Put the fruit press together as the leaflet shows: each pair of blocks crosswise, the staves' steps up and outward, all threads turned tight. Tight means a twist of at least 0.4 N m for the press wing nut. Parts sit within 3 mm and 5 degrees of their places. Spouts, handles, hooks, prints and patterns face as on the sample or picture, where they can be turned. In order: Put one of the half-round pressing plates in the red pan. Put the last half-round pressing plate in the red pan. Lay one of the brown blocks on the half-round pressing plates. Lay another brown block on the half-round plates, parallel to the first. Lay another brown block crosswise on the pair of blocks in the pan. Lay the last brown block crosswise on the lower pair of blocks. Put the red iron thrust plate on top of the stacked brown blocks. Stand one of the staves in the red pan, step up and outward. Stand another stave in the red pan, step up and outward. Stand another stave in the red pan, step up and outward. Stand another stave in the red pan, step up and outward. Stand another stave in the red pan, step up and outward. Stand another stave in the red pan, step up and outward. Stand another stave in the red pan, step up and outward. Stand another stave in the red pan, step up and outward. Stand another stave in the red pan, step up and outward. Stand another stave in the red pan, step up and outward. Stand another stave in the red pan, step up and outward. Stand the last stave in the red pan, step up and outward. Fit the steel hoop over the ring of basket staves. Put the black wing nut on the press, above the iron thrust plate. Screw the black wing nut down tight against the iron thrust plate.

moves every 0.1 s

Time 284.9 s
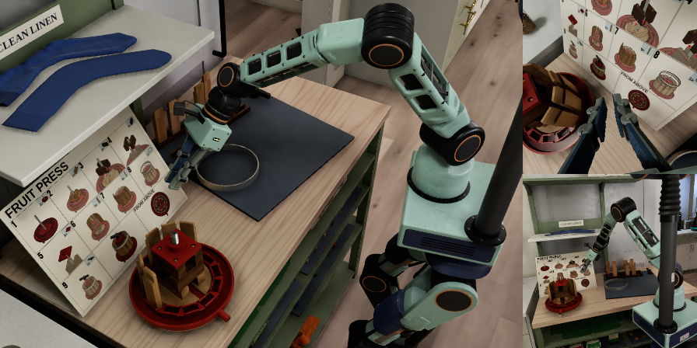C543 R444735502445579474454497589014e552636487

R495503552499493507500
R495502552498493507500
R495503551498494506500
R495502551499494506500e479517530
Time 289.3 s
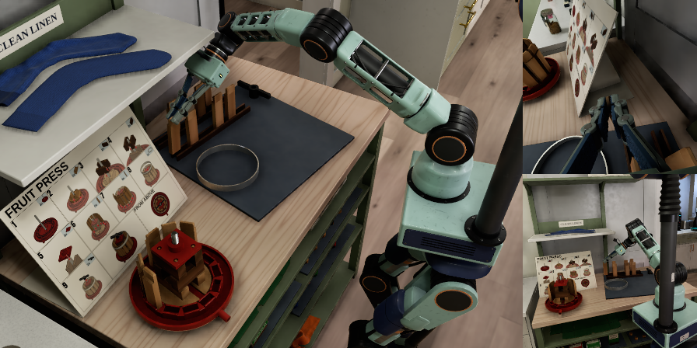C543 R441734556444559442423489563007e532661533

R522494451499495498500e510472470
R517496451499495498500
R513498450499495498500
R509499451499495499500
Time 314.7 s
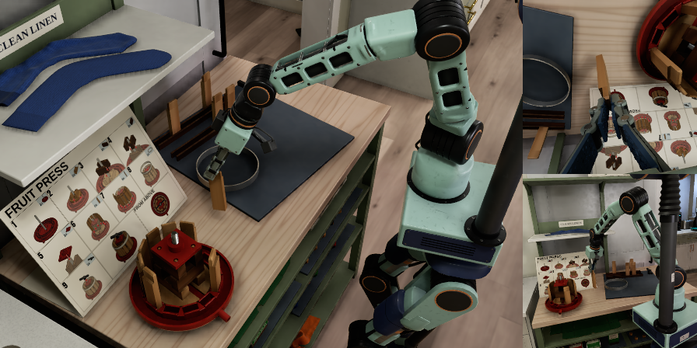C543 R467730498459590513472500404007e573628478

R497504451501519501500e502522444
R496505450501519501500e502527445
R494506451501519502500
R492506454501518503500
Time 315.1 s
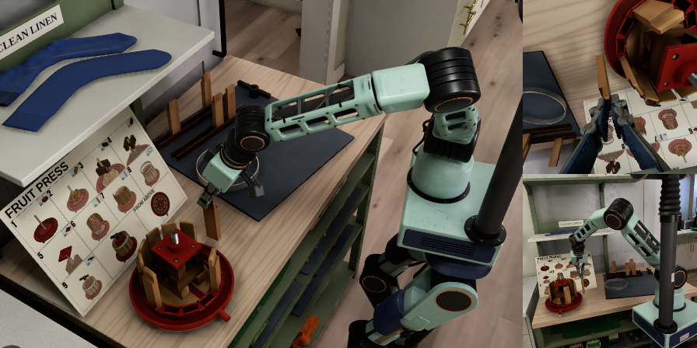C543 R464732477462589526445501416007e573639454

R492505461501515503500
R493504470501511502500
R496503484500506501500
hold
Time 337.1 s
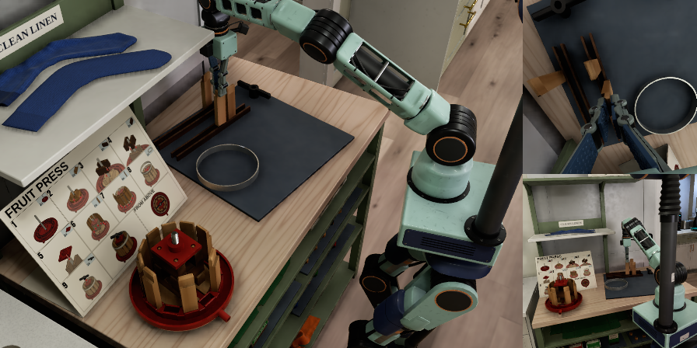C543 R468736592499600501570502429007e531662531

R522486467499516501500e515463462
R524487463499517501500
R523490462499518501500
R520493461498518501500
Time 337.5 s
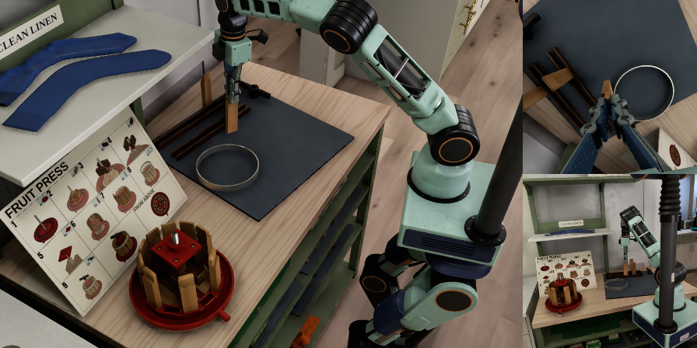C543 R478731576495600501548503412007e539646515

R518494460498518500500
R517495459498518500500
R515496458498518500500e521484471
R513497457498518500500
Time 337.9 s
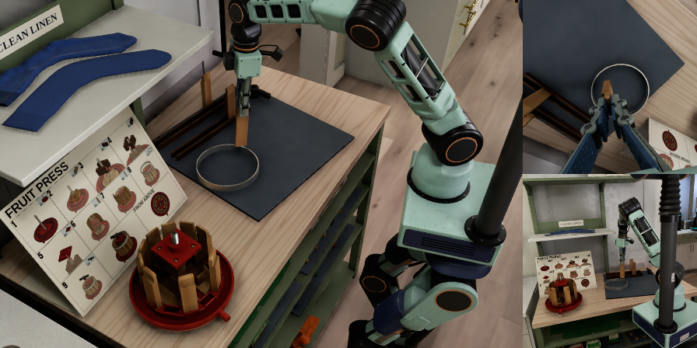C543 R485729557493600499522501402007e550636501

R510498457498518499500
R508498458498518499500
R506499457499518499500
R505499456499518499500e516494477
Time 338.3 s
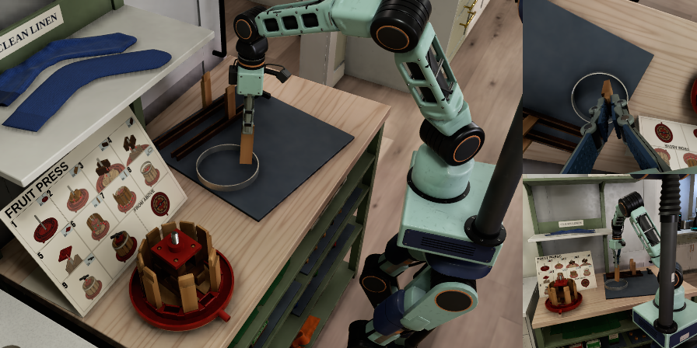C543 R488728538493600499494499400007e559631491

R503500455498518499500e514496478
R501500455498518499500e513498480
R500501455499518498500e511500479
R499501454499518498500e509502478
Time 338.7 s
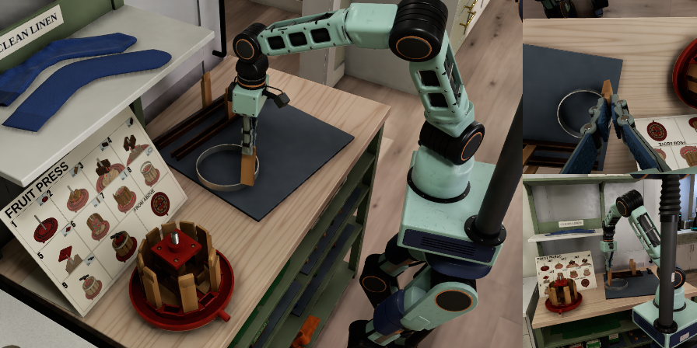C543 R488728518495600499467498405007e565630482

R497502454499518499500e507504478
R496502453499519499500e505506477
R495501454499519498500e502508476
R493502454499518498500e500511476
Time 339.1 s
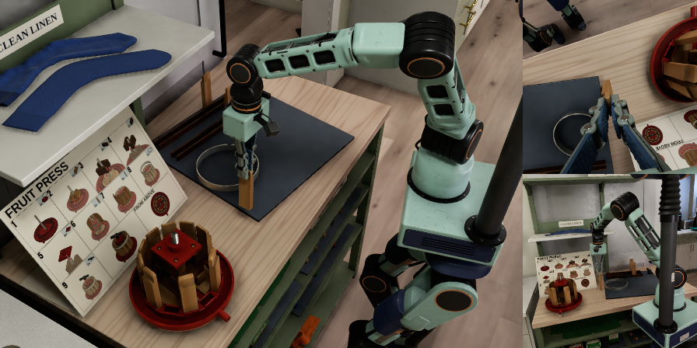C543 R485729498496600500442498418007e567633471

R491503454499518499500e498513476
R490504455499518499500e496515475
R488504456499518499500
R485505456499519499500
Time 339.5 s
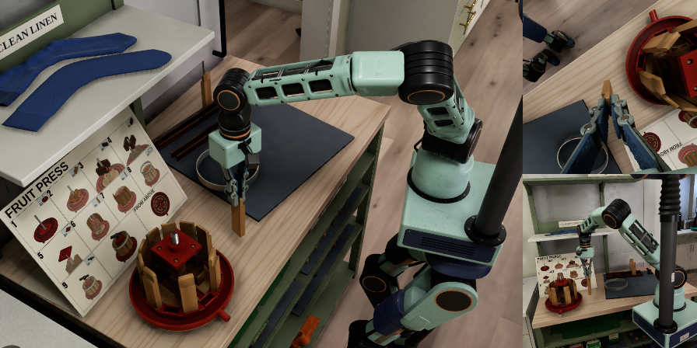C543 R480731478498600499422498438007e565639460

R484505457500519499500
R481506461500518499500
R478506464500517499500
R479506472499514500500
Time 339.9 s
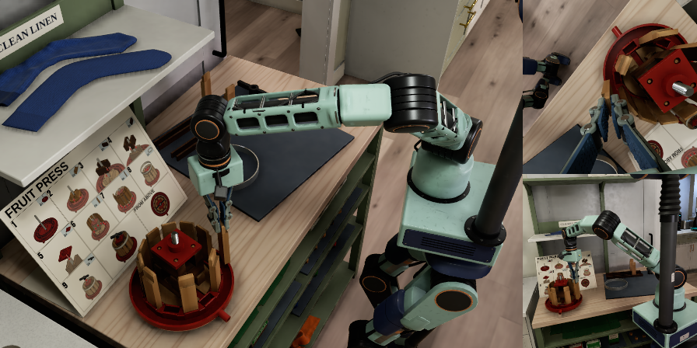C543 R471733461500600501408500460007e558650452

R482504481499511500500e487519492
R490502491499506501500e492511495
R497501497500502501500
hold
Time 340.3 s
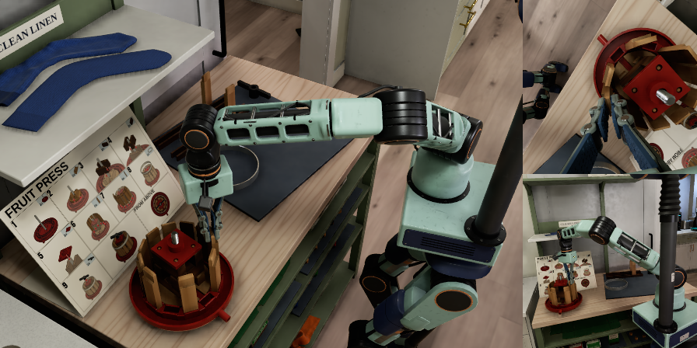C543 R467734457499600500405499468007e555655450

R500499501500500500500
hold
hold
R500502500
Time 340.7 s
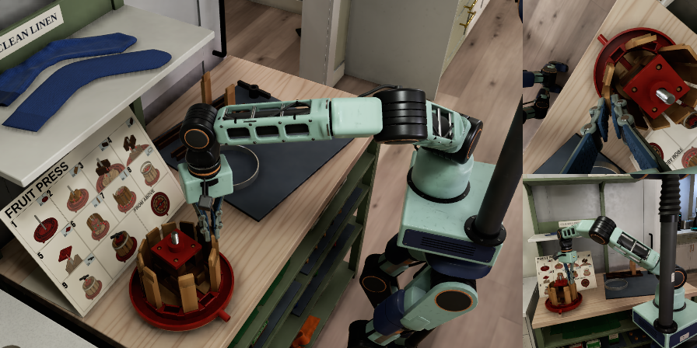C543 R467734458499600500405499468007e555655450

R500504499
R500505500500500501500
R500505500
R500504500
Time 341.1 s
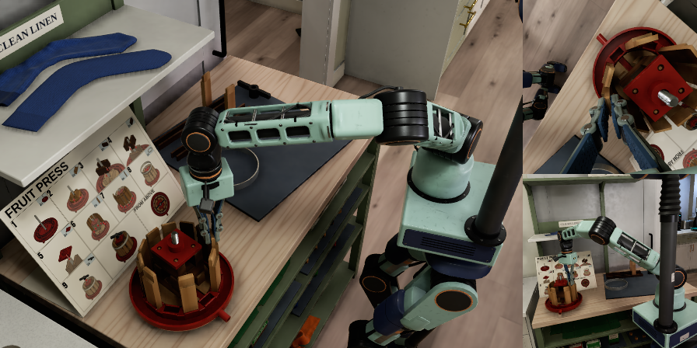C543 R467736458498600500405499468007e555655449

R500505500
R500505500
R500505500
R500505500
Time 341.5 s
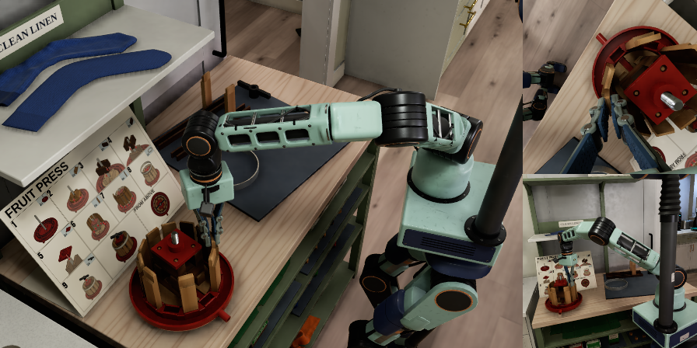C543 R467738457498600500405499468007e555656449

R500505500
R500505500
R500505500
R500505500
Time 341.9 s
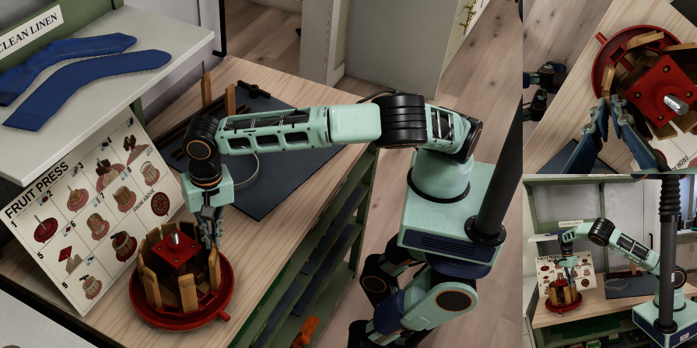C543 R467741457498600500405499468007e554656449

R500505500
hold
hold
R500500500
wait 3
R500500500500500500510
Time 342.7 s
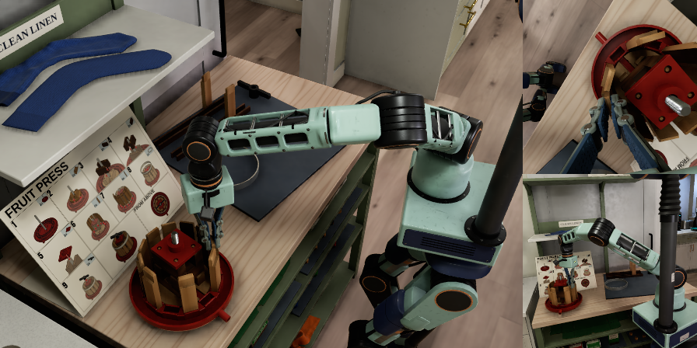C543 R467741458498600500405499468007e554656448

R500500500500500500507
hold
hold
R500497500
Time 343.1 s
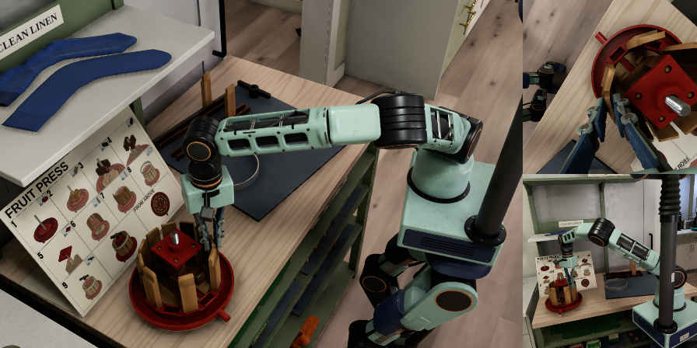C543 R467741458498600500405499468014e554656448

R500488500
R501481503
R502484510500502500500
R503490521500504501500
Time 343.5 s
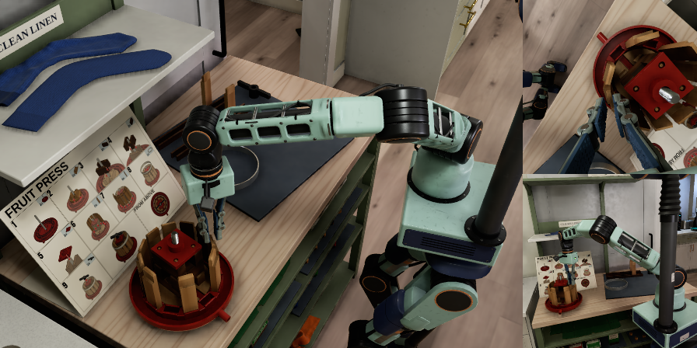C543 R468735459498600500405498469014e555654450

R505495536500506502500
R508497547500508502500e504488509
R508499552500509502500e502490510
R507501551500510502500e500490513
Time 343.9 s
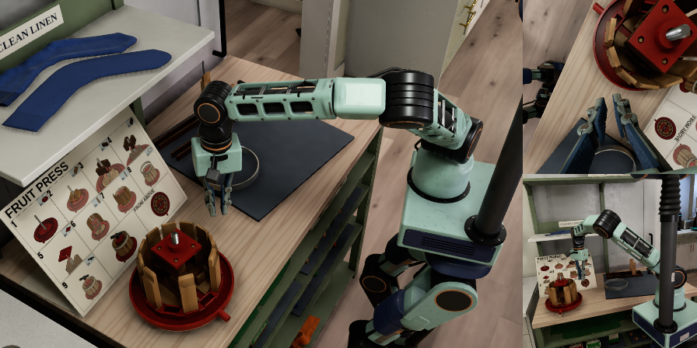C543 R471734478495600500402495479014e557648454

R507502552500510502500e497491514
R507501552499509502500e496492515
R507501553499510502500e494494516
R507501552500510502506e492495516
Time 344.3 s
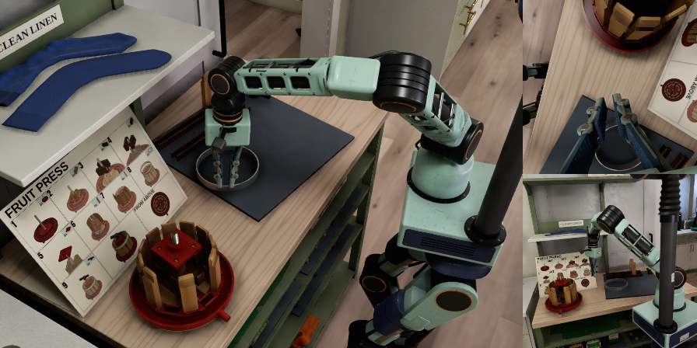C543 R475734501492600499400492495014e556645462

R506502551500510502500e490496517
R507502552500510501500e488498519
R506502553500510501500e486500520
R505501552500510501500e484502521
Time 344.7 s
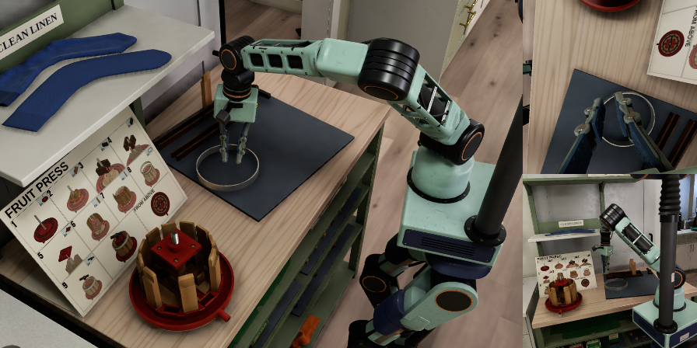C543 R478735524490599500401490510020e551643470

R505501552499511501500e482504523
R504501552499511500500
R503501553500511500500
R501501552500511500500
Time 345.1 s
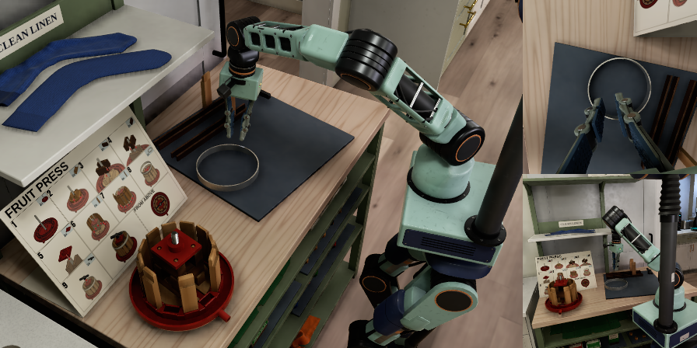C543 R480736548489599500404490527020e542646482

R500500552500511499500
R499500552500511499500e477516532
R496501552500511499500e478519535
R495501553500512498500e479521540
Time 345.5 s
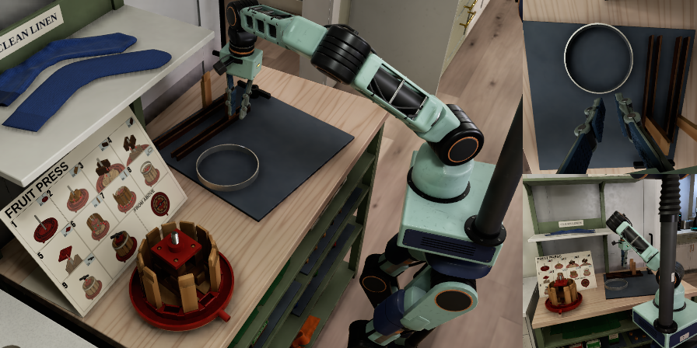C543 R480736571492600501410492543020e533653497

R493501553499512498500e482523544
R491501553500511498500e484526548
R490502552500511497500e488530552
R489502549500511497500
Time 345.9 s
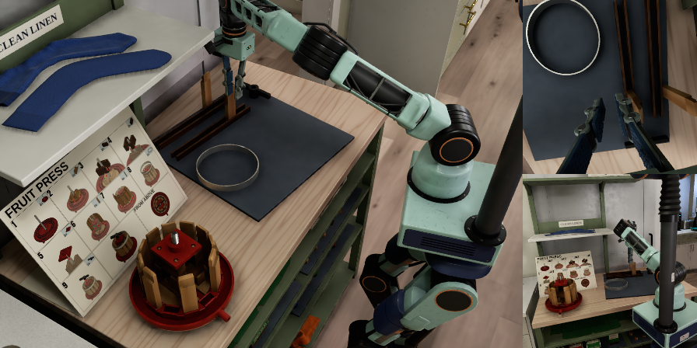C543 R477736594497600501419497558020e526665519

R490502541500510498500
R493501528500507499500
R496500513
hold
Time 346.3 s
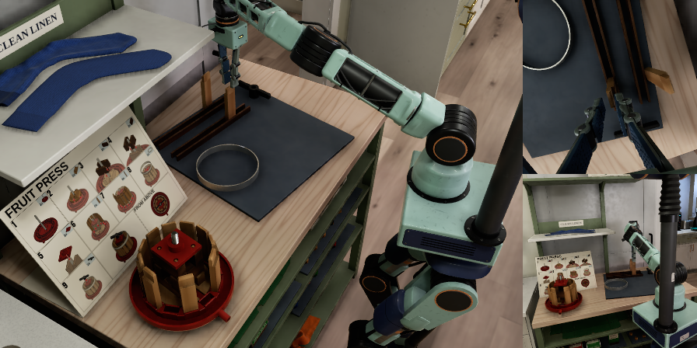C543 R475737607500600500425500566020e526674536

hold
R500499500501500500500
hold
hold
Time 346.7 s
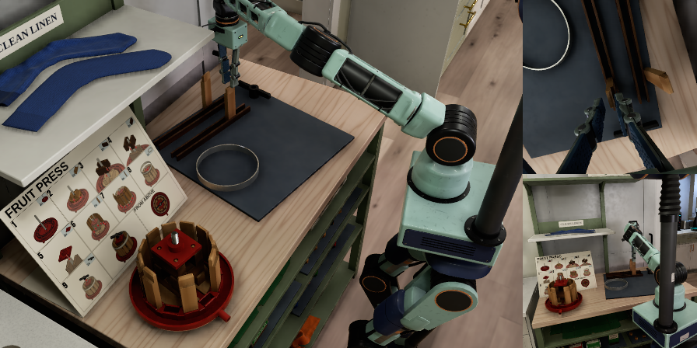C543 R474737607500600501425499566020e526674536

R499507500
R500514500500499500500
R500517500
R500514500
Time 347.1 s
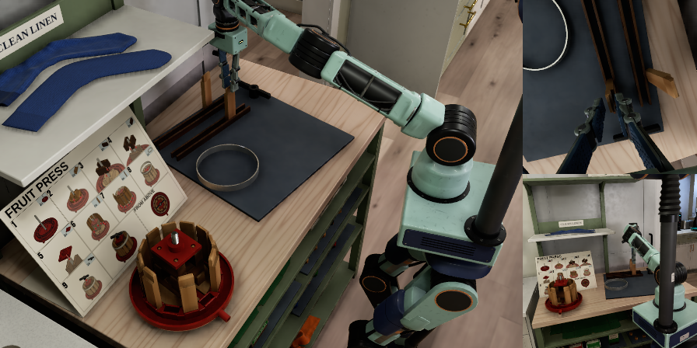C543 R474742607500600501425499566020e525675535

R500508500
hold
hold
R500500500500500500480
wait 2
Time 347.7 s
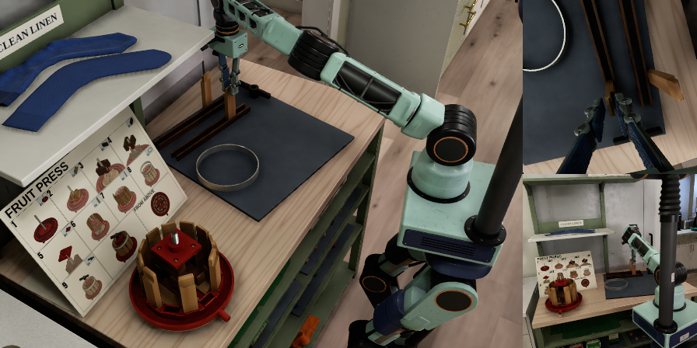C543 R474744607500600501425499566020e525676534

hold
hold
hold
hold
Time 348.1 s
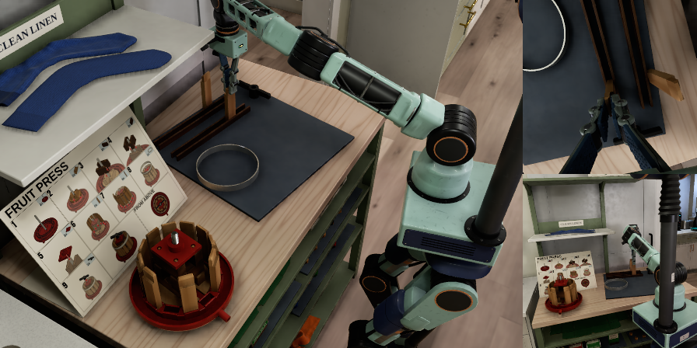C543 R474744607500600501425499566008e525676534

hold
hold
hold
R500498500
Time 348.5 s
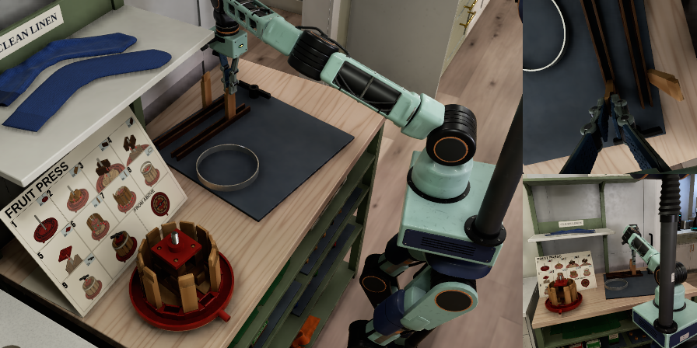C543 R474744607500600501425499566007e525676534

R500490500
R501482499500499500500
R503483493500496501500
R505487485500492501500
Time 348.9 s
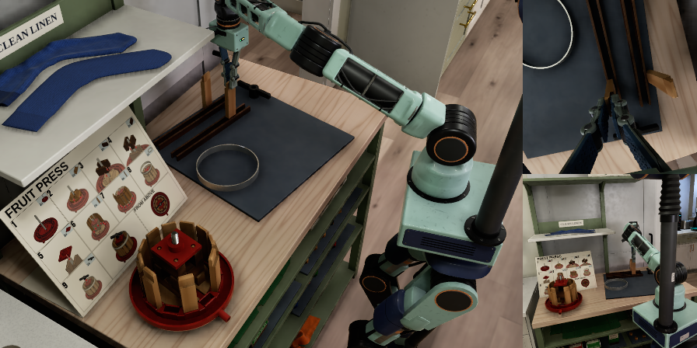C543 R475738605499600501422499562007e526672533

R508489475500487500500e499482469
R511489467500483500500
R512491463500482500500
R512493462499482500500
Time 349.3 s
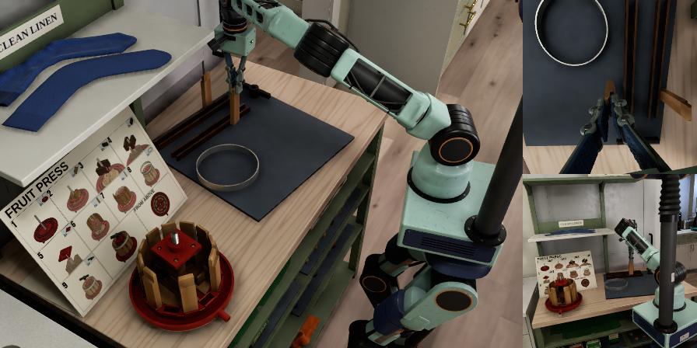C543 R480733590498600501409497541007e527662517

R511494462499481499500
R510495461500481499500
R509495460500481500500e513482467
R508496460499481500500e515483470
